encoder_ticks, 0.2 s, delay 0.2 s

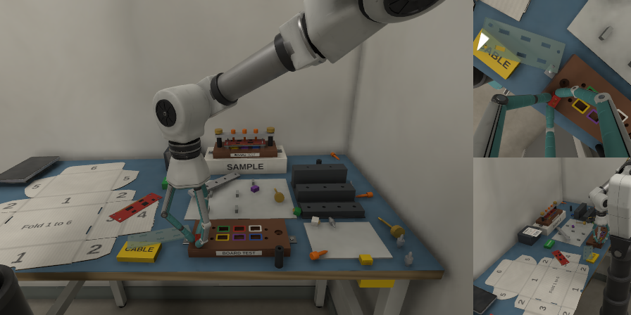R joints 62 76 -106 128 -125 62 -40, 232 -284 36, 0 0 -100, 22 -98 0, 13, tips 0 -8 196, 15 4 198, -15 4 198. Torso joints 530. Base. Camera -220 -435 435, 91 11 -41, 10 -99 -4
2758,2914,837,3508,624,2758,1588,13,0,-8,196,15,4,198,-15,4,198,530,0,0,2048

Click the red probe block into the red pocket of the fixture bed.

2769,2924,841,3518,636,2770,1552,0,0,-7,196,2,1,194,-2,1,194,530,0,0,2048
